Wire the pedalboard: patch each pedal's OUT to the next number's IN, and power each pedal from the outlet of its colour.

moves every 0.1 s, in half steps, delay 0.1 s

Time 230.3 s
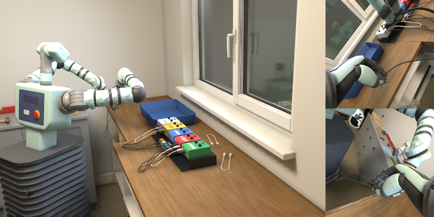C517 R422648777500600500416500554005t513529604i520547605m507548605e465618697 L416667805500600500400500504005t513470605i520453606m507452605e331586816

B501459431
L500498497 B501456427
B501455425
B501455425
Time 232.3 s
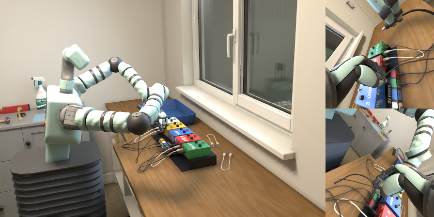C517 R481648672500600500460500592005t513529604i520547605m507548605e472618583 L493667699500600500420500559005t513470605i520453606m507452605e428586757

hold
Rt502518493i499493497
hold
hold
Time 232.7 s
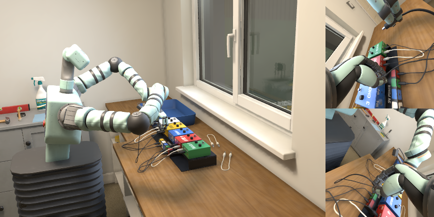C517 R481648672500600500460500592005t513529604i520547605m507548605e472618584 L493667699500600500420500559005t513470605i520453606m507452605e428586757

hold
hold
hold
R494512518 L493492525500514500500
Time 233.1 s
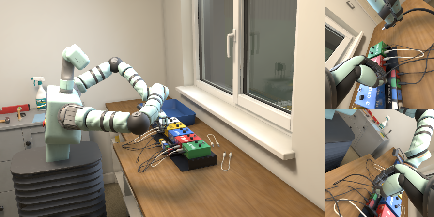C517 R481648672500600500460500592005t514529604i521547605m507548605e472618584 L493667699500600500420500559005t513470605i520453606m507452605e428586757

R489530537501502498500 L490486553500528500500
R486548557500504497500 L487482579500540500500
R485558569501504496500 L482478595498550499500
R485564572502504497500 L482474602498556499500
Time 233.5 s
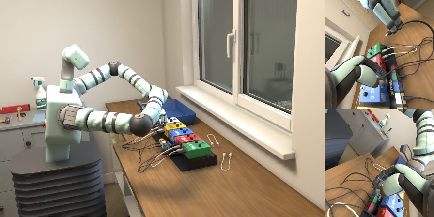C517 R480655679501600500462500592005t514529604i521547605m507548605e474622589 L491664709500600501432499573005t513470605i520453606m507452605e423595770

R486568567502504497500 L482474602500556500500
R489576557 L483476598500554500500
R496584548502502497500 L484476589500552500500e496542512
R502590540 L488480571502542501500e504540501
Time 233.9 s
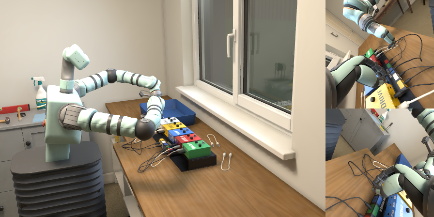C517 R477671694502600501464500593005t514529604i521547605m507548605e476632601 L488660731501600500467501595005t513470605i520453606m507452605e416607782

R507590530 L491488551502528501500e508530496
R514578524 L493492525502514501500
R520564520 L496496505
R525542514
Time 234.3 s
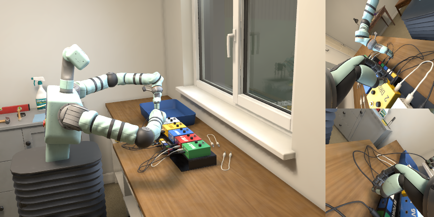C517 R479690702503600501464500593005t514529604i521547605m507548605e474644609 L486657743501600499490501599005t513470605i520453606m507452605e415613783

R527520511
R516506505
hold
Rt503518493i498494498m498489495
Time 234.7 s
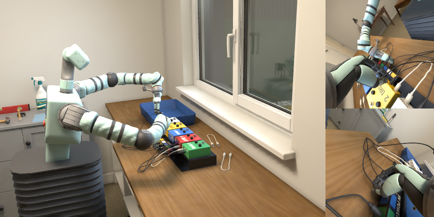C517 R484697705503600502464500593005t514529604i521547605m507548605e473648614 L486657743500600500490500599005t513470605i520453606m507452605e415613783

R500496497
hold
hold
Rt500519493m498492496
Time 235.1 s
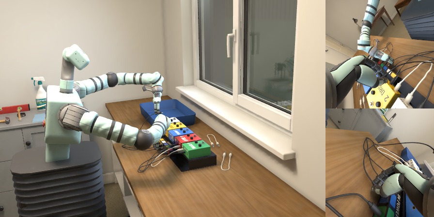C517 R484697705503600502464500593005t516529604i521547605m506546605e473648613 L486657743500600500490500599005t513470605i520453606m507452605e415613783

R500496497 L500496497
Rt499519493i497489496
R500498497
hold
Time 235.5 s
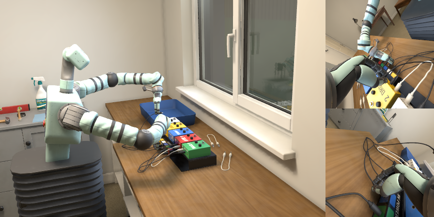C517 R485697705503600502464500593005t515530604i521548606m505546605e473648613 L486657743500600500490500599005t513470605i520453606m507452605e416613783

hold
hold
R502496501498496503500
R506496502495492506500
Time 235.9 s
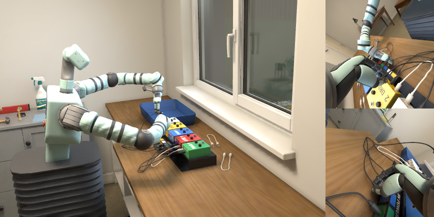C517 R485697705503600502464500593005t514529604i521547605m504546605e472648613 L486657743500600500490500599005t513470605i520453606m507452605e416613783

R508496503496494505500 L498498499
R508496503
R509496502
R509496502
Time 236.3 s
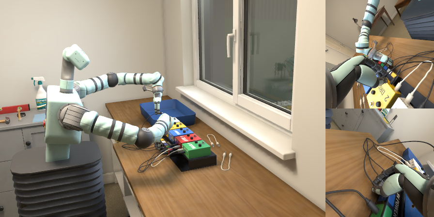C517 R486697705500600499461501592005t514529604i521547605m504546605e473647617 L486657743500600500490500599005t513470605i520453606m507452605e416613783

hold
hold
hold
R520500497t500520492i497488495m500490495
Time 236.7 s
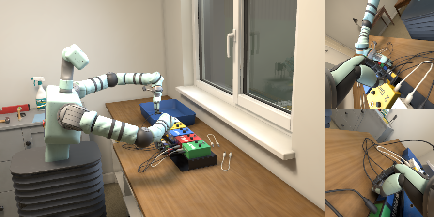C517 R487697706500600499461501592005t516530604i521548606m504547605e473647618 L486657743500600500490500599005t513470605i520453606m507452605e416613782

R532500497
R527498498
hold
hold
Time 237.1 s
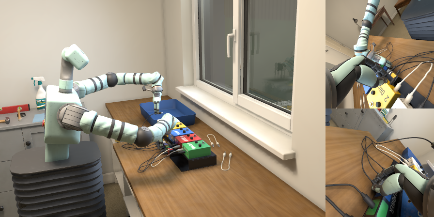C517 R490697706499600499460500592005t517532604i523549606m506549606e473647620 L486657743500600500490500599005t513470605i520453606m507452605e416613782

hold
R504498495t499509497i497493498m499494498
R495498496t499500500i500499500m500499500
R495498496500502500500t500499500i500501500m500501500
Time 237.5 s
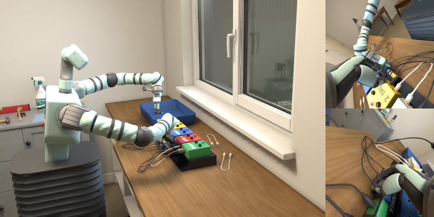C517 R489697706500600499460500592005t517532604i523549606m505549606e473647619 L486657743500600500490500599005t513470605i520453606m507452605e416613782

Rt501499500i500502500m500502500
Rt500499500i500503500
Rt500498500i500503500m500502500
Rt498494500i499506499m500505499
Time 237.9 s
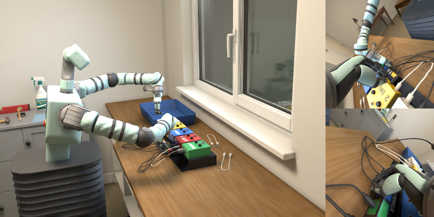C517 R489697706500600499461501592009t517529604i523551606m505552607e473647618 L487657743500600500490500599005t513470605i520453606m507452605e416613783

Rt497495500i498504499
Ri498502499m500502499
Rt497499500
R497484498i499499500
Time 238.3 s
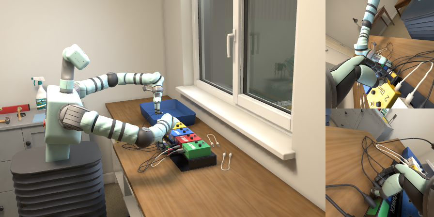C517 R489697706500600499461501592018t515525605i521556605m505556606e473647618 L486657743500600500490500599005t513470605i520453606m507452605e416613783

R494462498
R488438496
R483418492
R485408483 L495502486
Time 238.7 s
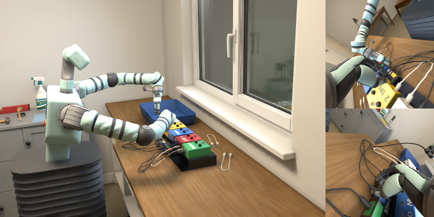C517 R488688705500600499461501592018t513524605i520555605m505555605e475641616 L486657743500600500490500599005t513470605i520453606m507452605e416613783

R495406474500502500500 L492510464500496500500e505524496
R522422461500504500500 L492518438500490500500e506530495
R555454449502506501500 L491528420501486498500e509522492
R578480441502506501500 L488532407501484498500e514516488
